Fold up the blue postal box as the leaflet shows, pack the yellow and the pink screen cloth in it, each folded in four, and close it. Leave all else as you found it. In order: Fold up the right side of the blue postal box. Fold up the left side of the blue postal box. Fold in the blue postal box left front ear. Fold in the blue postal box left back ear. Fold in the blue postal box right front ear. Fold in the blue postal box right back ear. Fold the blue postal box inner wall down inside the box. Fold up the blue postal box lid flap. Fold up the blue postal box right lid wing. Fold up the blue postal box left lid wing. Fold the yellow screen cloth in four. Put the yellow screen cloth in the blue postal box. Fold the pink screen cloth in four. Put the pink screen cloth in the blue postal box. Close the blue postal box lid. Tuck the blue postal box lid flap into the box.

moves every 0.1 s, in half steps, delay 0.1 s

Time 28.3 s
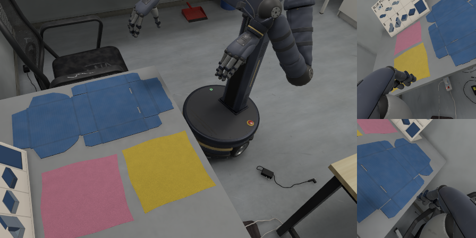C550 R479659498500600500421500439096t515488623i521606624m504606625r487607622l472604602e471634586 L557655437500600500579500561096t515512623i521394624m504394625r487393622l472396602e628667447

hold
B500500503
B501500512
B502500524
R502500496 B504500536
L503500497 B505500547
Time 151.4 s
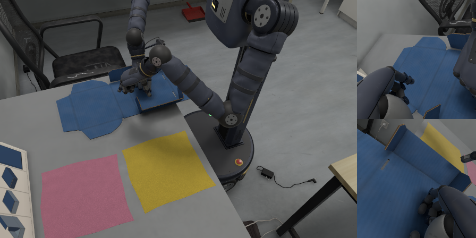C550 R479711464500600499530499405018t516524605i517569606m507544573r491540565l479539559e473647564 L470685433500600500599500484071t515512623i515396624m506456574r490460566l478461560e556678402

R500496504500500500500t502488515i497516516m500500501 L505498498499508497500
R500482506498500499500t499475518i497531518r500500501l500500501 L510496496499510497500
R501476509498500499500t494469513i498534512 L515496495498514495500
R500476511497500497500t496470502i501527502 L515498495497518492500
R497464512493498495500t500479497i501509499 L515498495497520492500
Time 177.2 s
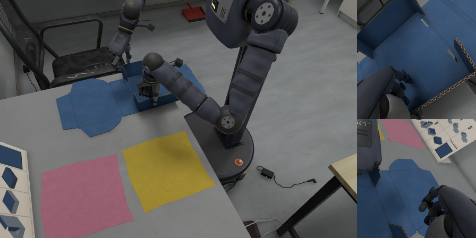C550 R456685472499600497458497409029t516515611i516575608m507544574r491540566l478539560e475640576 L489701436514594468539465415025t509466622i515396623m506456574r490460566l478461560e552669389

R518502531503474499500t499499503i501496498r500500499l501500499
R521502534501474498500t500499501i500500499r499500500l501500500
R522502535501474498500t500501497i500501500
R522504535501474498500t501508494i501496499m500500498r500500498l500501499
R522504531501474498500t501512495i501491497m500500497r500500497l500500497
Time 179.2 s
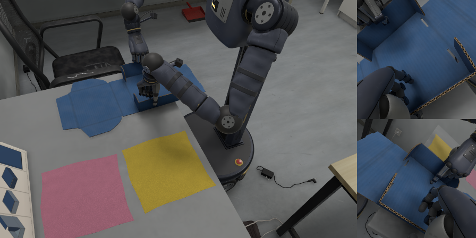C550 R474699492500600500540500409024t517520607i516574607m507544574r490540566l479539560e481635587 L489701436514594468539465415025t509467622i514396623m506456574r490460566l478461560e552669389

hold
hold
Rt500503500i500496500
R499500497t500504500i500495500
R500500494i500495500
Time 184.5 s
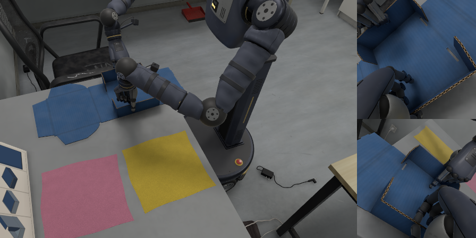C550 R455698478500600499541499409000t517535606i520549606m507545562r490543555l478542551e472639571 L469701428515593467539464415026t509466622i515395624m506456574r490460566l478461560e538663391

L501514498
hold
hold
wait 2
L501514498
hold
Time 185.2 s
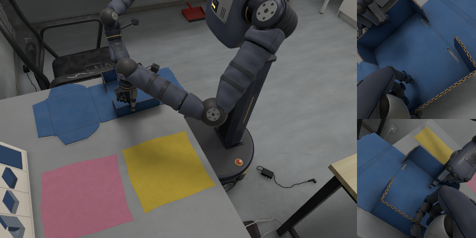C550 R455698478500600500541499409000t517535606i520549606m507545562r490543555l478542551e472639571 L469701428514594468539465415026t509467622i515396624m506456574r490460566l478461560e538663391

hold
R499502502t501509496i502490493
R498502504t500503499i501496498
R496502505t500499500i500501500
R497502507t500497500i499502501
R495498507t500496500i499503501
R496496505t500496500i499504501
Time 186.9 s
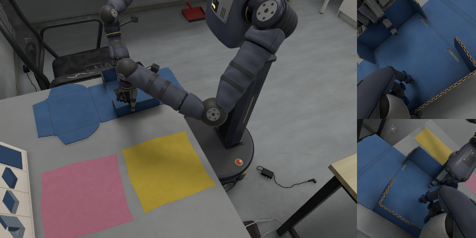C550 R455695480500600500541500409071t515488623i516605624m506544574r490540565l478540559e472637573 L469701428514594468539465415025t509467622i516396624m506456574r490460566l478461560e538663391

R498478499e498474499 Le503482508
R498472499l500499501e500470500 Le505478509
R496468498e501466498 Le505474509
R496466498e501464498 Le504472510
R498464499e500462500 Le504472510
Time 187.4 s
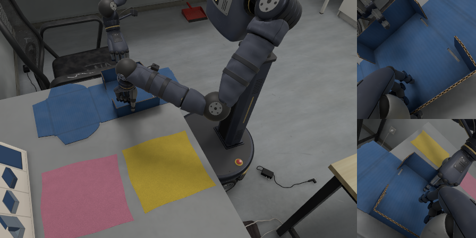C550 R455686480500600500541500409071t515488623i516605624m506544574r490540566l479539560e472628573 L468701428515594468539465415025t509467622i516396624m506456574r490460566l478461560e540656392

R498466499e500462500 Le504474510
R498468499e500466500 Le504476510
R498472499e500472500 Le503478510
R498478499e500478500 L502514496e501482509
R496486498e500484500 Le500488506
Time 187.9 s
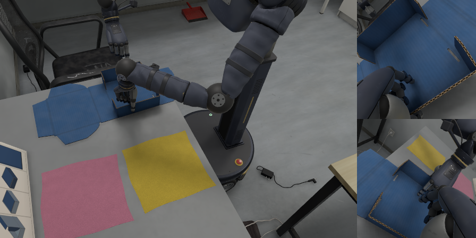C550 R455678480500600500541500409071t515488623i516605624m506544574r490540566l479539560e472619573 L469701428515594468539465415025t509467622i516396624m506456574r490460566l478461560e541649394

hold
hold
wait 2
Lt501496501
Lt502495501
hold
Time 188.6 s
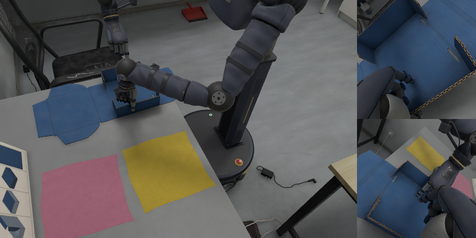C550 R455678480500600500541500409071t515488623i516605624m506544574r490540566l479539560e472619573 L469701428514594468539465415025t509466622i516396624m506456574r490460566l478461560e541648394

Lt501497500
Lt500498500
hold
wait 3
L501516498
hold
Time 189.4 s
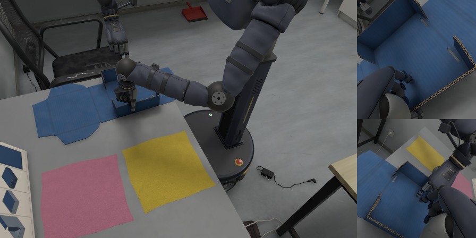C550 R455678480500600500541500409071t515488623i516605624m506544574r490540566l479539560e472619573 L468701428514594468539465415023t510464623i516396624m506456574r490460566l478461560e541648394

hold
hold
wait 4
R502502505498502499500
R510500513494504498500
R519500523491508496500
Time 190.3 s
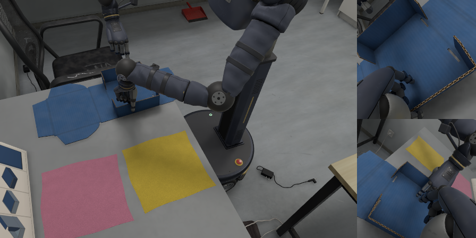C550 R456677482501600498539498408071t515488623i516605624m506544574r490540566l479539560e473619575 L468701428514594469539466414023t510464623i516397624m506456574r490460566l478461560e541648394

R526502532489510495500
R532504539485512494500
R535502540483512495500
R539502542481512494500
R539502537481514492500
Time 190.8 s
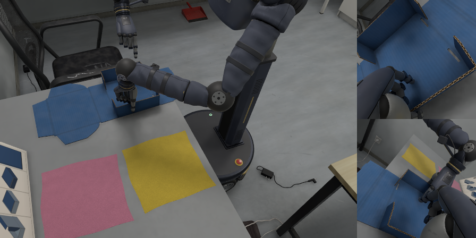C550 R467677493504598481527480406071t515488623i516605624m506544574r490540566l479539560e485616592 L468701428514594469539466414023t510464623i516397624m506456574r490460566l478461560e541648394

R540504534483514493500
R543504528483512495500
R545508527483512495500
R547514528482512497500
R552520527479510498500
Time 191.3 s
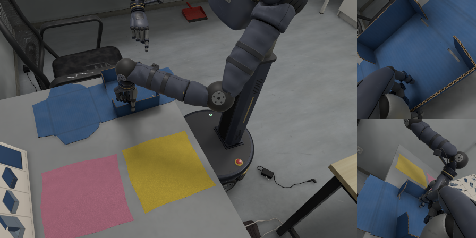C550 R479679499505594466516465408071t515488623i516605624m506544574r490540566l479539560e498611604 L468701428514594469539466414023t510464623i516397624m506456574r490460566l478461560e541648394

R553526528479510498500
R553532528481510499500
R553536528483510500500
R552540527484510498500e556518516
R550542525482510497500e566530512
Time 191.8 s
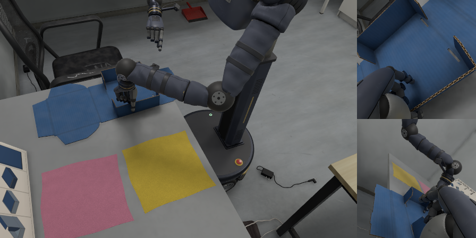C550 R496688507501585447505447415071t515488623i516605624m506544574r490540566l479539560e512612611 L468701428514594469539465414023t510464623i516397624m506456574r490460566l478461560e541648394

R549544522481510499500e584544506
R547548523481512499500e599550501
R543550522481512499500e603556490
R538550518481510499500e600558478
R529548514483510500500e588556469 L502516496
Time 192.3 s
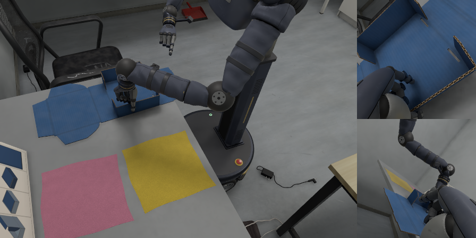C550 R507699512496575434497434425071t515488623i516605624m506544574r490540566l479539560e538626609 L468701428514594469539465414023t510464623i516397624m506456574r490460566l478461560e541648394

R523548512484510498500e576554462
R520550508483510500500e566554454
R518552503482510501500e561556445
R517554496484512502500e555560434
R516558492484512502500e549560423
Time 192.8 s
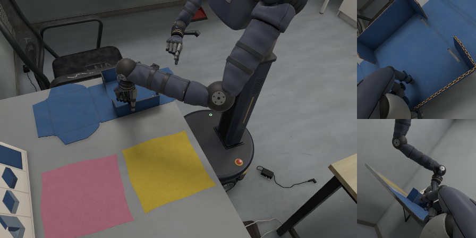C550 R512712514487562423491422438071t515488623i516605624m506544574r490540566l479539560e557642595 L468701428514594469539465414022t510464623i516397624m506456574r490460566l478461560e541648394

R517562490484510502500e537562414
R516564487484510502500e522560409 L502518496
R512560486486510503500e504554415
R510552487488508502500e490544425
R506540490491506501500e484532444
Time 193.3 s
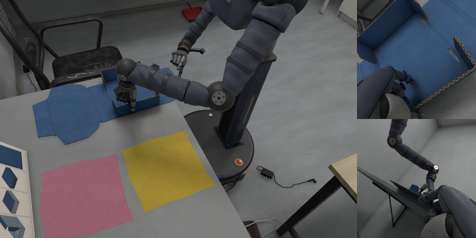C550 R517728510478549416488413452071t515488623i516605624m506544574r490540566l479539560e561657571 L468701428514594469539466414022t510464623i516397624m506456574r490460566l478461560e541648394

R502526490496504500500e483522463
R498514495e492512482
R498506499500500500500
hold
hold
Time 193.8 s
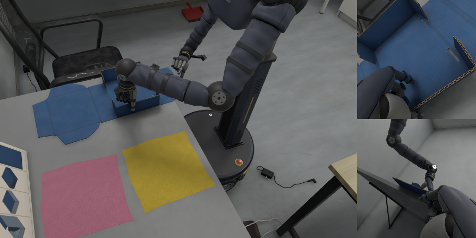C550 R517731509476547415488412455071t515488623i516605624m506544574r490540566l479539560e559660566 L468701428514594469539466414022t510464623i516397624m506456574r490460566l478461560e541648394

L502516496
Rm499500504r500499501
Ri502501500m499505523r500497512l501499504
Ri504501500m498528543r498508537l501500525
Ri505500500m497551542r496542552l497524545
Rm498548524r495568538l491558538
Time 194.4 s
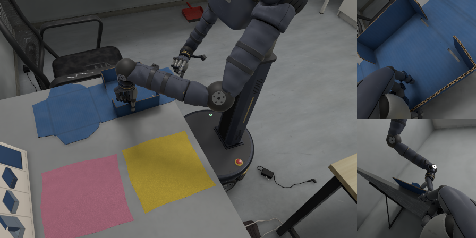C550 R517731509476547415488412455090t515488623i520604625m503582623r486564617l477551601e559660566 L468701428514594469539466414022t510464623i516397624m506456574r490460566l478461560e541648394

Rm501531507l492562514
Rm501517500r502522500
Rr502507499l500514494
hold
R495500496m500501500l501502499
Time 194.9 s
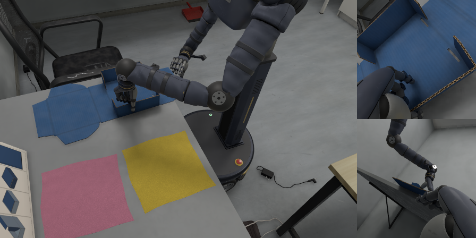C550 R517731509476547415488412455096t515488623i521601626m504606625r487606622l472603603e559660566 L468701428514594469539466414022t510464623i516397624m506456574r490460566l478461560e541648394

R491500490
R486500481e500506485
R481502473e499508476
R479502468
R477502467
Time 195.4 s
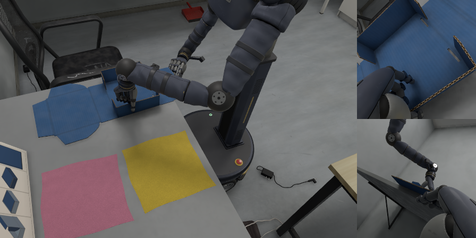C550 R513731503476547415488412455096t515488623i521601626m504606625r487606622l472604602e558662562 L468701428514594469539466414022t510464623i516397624m506456574r490460566l478461560e541648394

R478502469
R482502475
R490498483503500499500
R497492490505500498500
R502484496507502499500
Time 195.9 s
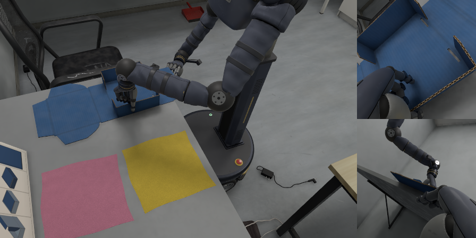C550 R510731498476549416487413453096t515488623i521601626m504606625r487606622l472604602e559662560 L468701428514594469539466414022t510464623i516397624m506456574r490460566l478461560e541648394

R501472498508504497500
R503462499508502497500
R503456499508502497500
R501454498508504497500
R501456498508504497500r500501499e538472528
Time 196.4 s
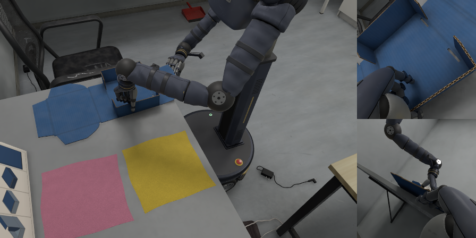C550 R511720498476556421483417447096t515488623i521601626m504606625r487606622l472604602e571655567 L468701428514594469539466414022t510464623i516397624m506456574r490460566l478461560e541648394

R500458496510504497500e532472528
R499460493510504497500
R497462490510506496500
R494464489512506496500
R494464489512506496500r501502500l500501499
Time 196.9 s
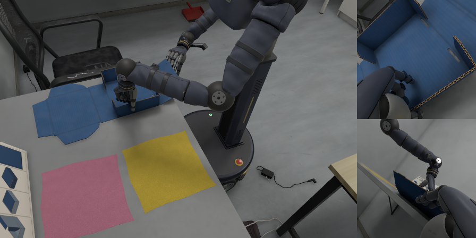C550 R511710496474565428478424439096t515488623i521601626m504606625r487607621l472603603e579648573 L468701428514594469539466414022t510464623i516397624m506456574r490460566l478461560e541648394

R492464488512506496500l499502499
R492464488512506496500r501500500l499503498
R492466488510506496500r500499500e505480526
R491468485510506496500l499505497e498484527
R489470485510506496500r499500500l499505497e489486532
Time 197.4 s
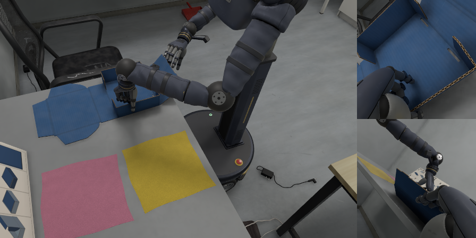C550 R510701493474574438471432432096t515488623i521601626m504606625r488607622l472601604e582642579 L468701428514594469539466414023t510464623i516397624m506456574r490460566l478461560e541648394

R487472484510506496500l499506497e475486540
R486474486510506496500l499505497e463488543
R484474485510506496500
R482474480510506496500
R481472477508508497500
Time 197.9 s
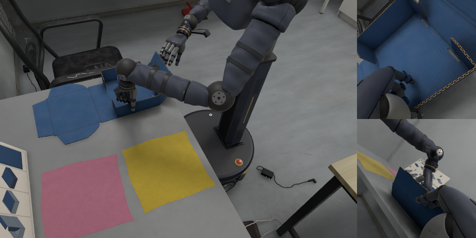C550 R506693489474581448463442428096t515488623i521601626m504606625r487607622l471606601e568639593 L468701428514594469539466414023t510464623i516396624m506456574r490460566l478461560e541648394

R480474479508508497500l500502499e329486565
R479478483510508496500e339488541
R479486487513508494500l500499501
R483488482512508492500l500497502
R484486481509508493500
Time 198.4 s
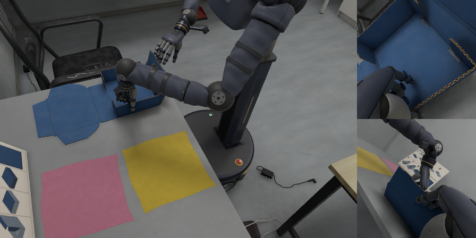C550 R502687485474587458454451426096t515488623i521601626m504606625r488606622l471605602e534638601 L468701428514594469539466414022t510464623i516397624m506456574r490460566l478461560e541648394

R483486478509510493500
R481486477509510493500r500502499
R481488477509508495500r500503499
R480490479508506497500
R483492482506506496500
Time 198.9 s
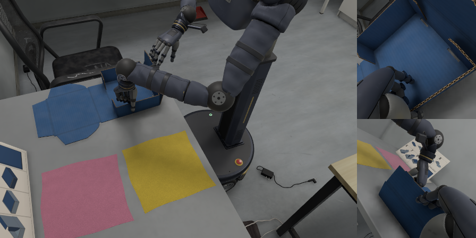C550 R498684480475591467446458427096t515488623i521601626m504606625r488605622l471604602e525643595 L468701428514594469539466414022t510464623i516397624m506456574r490460566l478461560e541648394

R490496487504504495500r499504499
R492498493
R493500495
Rr500503499
hold
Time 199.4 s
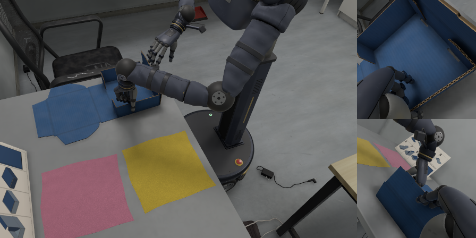C550 R497684478476592469444461427096t515488623i521601626m504606625r487607621l471604602e524645592 L468701428514594469539466414022t510464623i516397624m506456574r490460566l478461560e541648394

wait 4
R494502498
hold
R496502498500502500500r500502500
hold
hold
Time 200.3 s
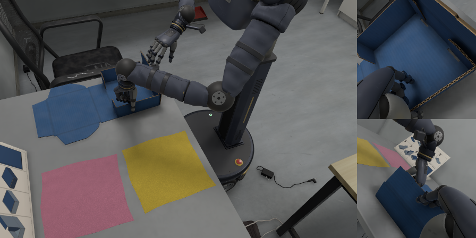C550 R497684478476592469444460427096t515488623i521601626m504606625r488608622l471604602e524646592 L468701428514594469539466414022t510464623i516397624m506456574r490460566l478461560e541648394

R494500498503500499500r500501500
R491498494503502497500
R489498491503506497500r499500499
R487498488504508495500
R484500485507508494500
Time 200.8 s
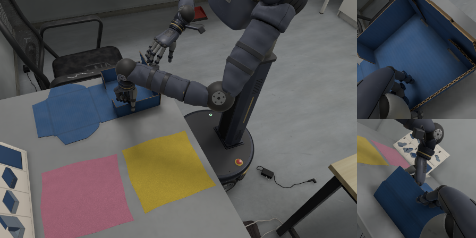C550 R495683477477593473440464429096t515488623i521601626m504606625r488607621l471604602e523648589 L468701428514594469539466414022t510464623i516396624m506456574r490460566l478461560e541648394

R483500484507508494500r499501500
R483500484507510494500
R484500485507510494500
R484502485507512494500
R483504484507512494500
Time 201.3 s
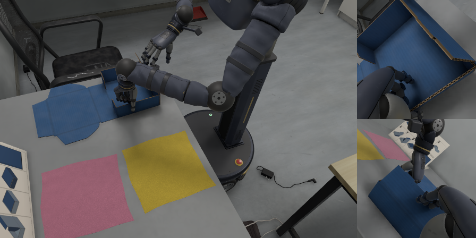C550 R492683473479596480432471433096t515488623i521601626m504606625r488606622l471604602e521654580 L468701428514594469539466414022t510464623i516397624m506456574r490460566l478461560e541648394

R483504484505512493500r499503499
R483506484504512495500
R483510484504512495500r499505499
R484512487504512495500
R486512488504512495500
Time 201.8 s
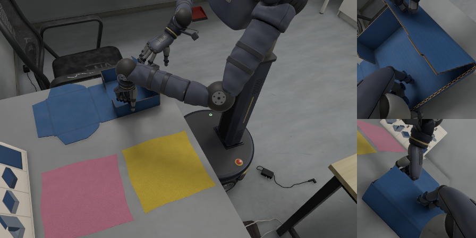C550 R488684470482597486423477441096t515488623i521601626m504606625r487608621l471604602e521659571 L468701428514594469539466415022t510464623i515396624m506456574r490460566l478461560e541648394

R486514488502510494500
R489512491502508496500
R491510494m500502500r501498500
R493508497503502499500
Rm500503500
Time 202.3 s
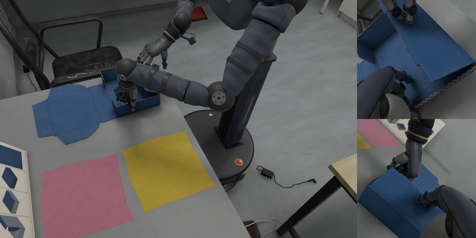C550 R487686468482598488420479444096t515488623i521601626m505605625r488607621l471604602e522661567 L468701428514594469539466414022t510464623i515396624m506456574r490460566l478461560e541648394

Rm499503500
Rm499504500
Rt500503501i500499500m499498500r500495500l501498501
R493504497500502500500t500511502i500491500m500489500r500487500l501491504
R489506495498504499500t500511501r500487500e509504495
R489510495498504499500t500512500i500494498m500488500r500487500
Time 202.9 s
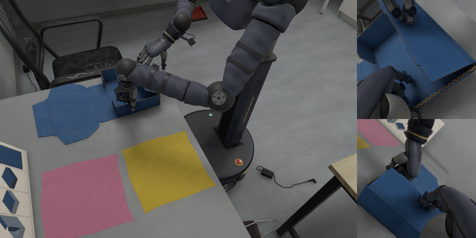C550 R486686467481597488419478446082t515498625i521592626m504596625r488595621l472597606e523661566 L468701428514594469539466414022t510464623i516396624m506456574r490460566l478461560e541648394

R491510496500504500500t500509499i500493499m499488500r500487500l500493503
R490510494500504500500t500511500i500489500m499488501r500487500l500486503
R490510492499504502500t500512500i500488500m500488500r500495500
R490512494t500506500i500498500m500499500r500498500l500494501
R491514494500502500500t501514499i500495500m500497500r500497500l500497500
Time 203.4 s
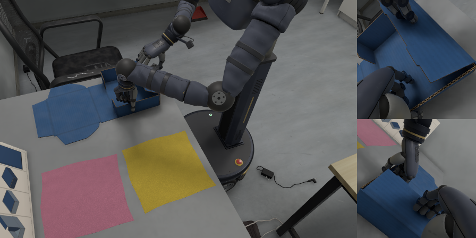C550 R484687466479597487418475449051t515513624i521579625m504580625r488581621l472582609e524662564 L468701428514594469539466414022t510464623i515396624m506456574r490460566l478461560e541648394

R491512494500504500500t502523496i500489499m500495500
R490512494499504502500t502525494i500487498m500493499l500498500
R490514494500504500500t499491501i500501500m500499501 L502518496
R491514494498504499500m500502502
R491514494498504499500i500510502m500504503
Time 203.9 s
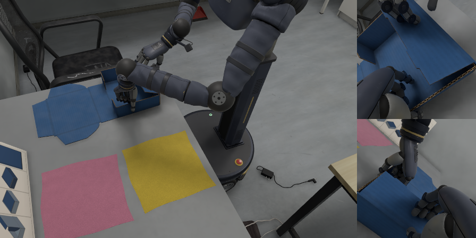C550 R482688464476596486417472452035t515522624i521570624m504574624r488578621l473580609e525663562 L468701428514594469539466414022t509464623i515397624m506456574r490460566l478461560e541648394

R490516494500502500500i500509502m500505503
R488516493500502500500i501510501
R488516493500504500500i501509501m500506502
R488514493501504498500
R490512494502504496500i500498500m500509502
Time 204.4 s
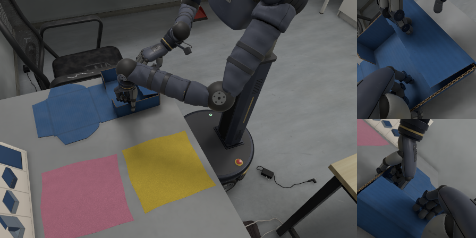C550 R480690463474596486415471455047t515516624i522582626m504574625r488578621l473580609e526664560 L468701428514594469539466414022t509464623i515397624m506456574r490460566l478461560e541649394

R488512493502504494500i500496499m500509502
R487512495505502493500
R491514496m500506502
R493516497502500494500
R494518498503500493500m500503501
